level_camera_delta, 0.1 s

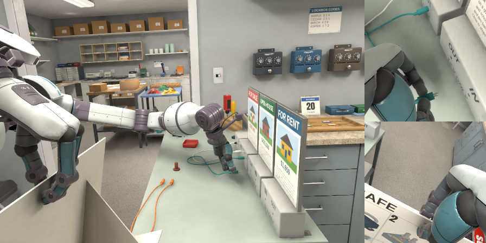R -213 187 360, -13 99 1, 97 13 -18, 0, tips 21 44 152, 29 60 153, 4 62 153. L 174 462 917, 27 83 -50, -4 -51 -86, 0, tips 25 -43 133, 27 -69 135, 9 -56 78. Base. Camera 517, -1 25 97, 100 5 0

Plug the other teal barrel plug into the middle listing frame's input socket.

R500499500t503528489i499480490m502491495 L498514479496499499500t502491496i501508496m500500500 B500500500
